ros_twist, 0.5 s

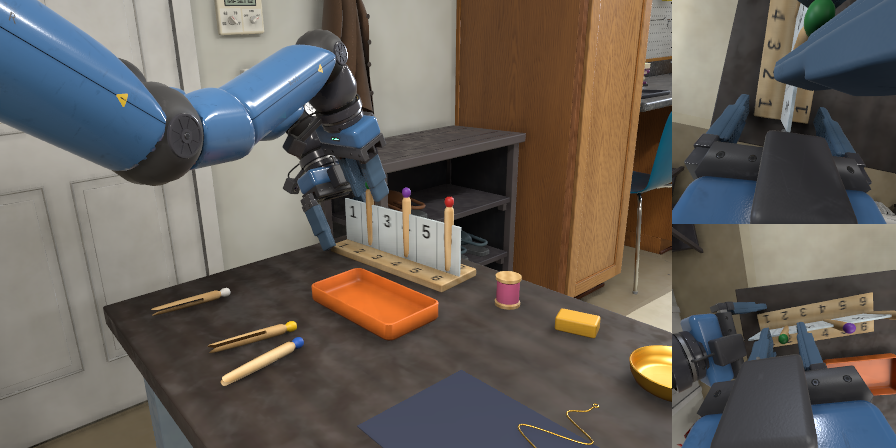R 720 55 112, 39 4 -92, 9 -100 0, 36. L 715 107 23, 5 -53 -85, -100 -9 0, 94. Base. Camera 201 -621 334, 53 79 -31, 82 -57 -5

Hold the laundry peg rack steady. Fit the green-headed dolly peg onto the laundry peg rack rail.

right_twist: {linear: {x: 0.000, y: 0.001, z: -0.014}, angular: {x: 0.00, y: 0.00, z: 0.02}}
right_gripper: {position: 0.000}
left_twist: {linear: {x: 0.001, y: 0.001, z: -0.002}, angular: {x: 0.00, y: 0.00, z: 0.00}}
left_gripper: {position: 0.068}
cmd_vel: {linear: {x: 0.000, y: 0.000}, angular: {z: 0.000}}
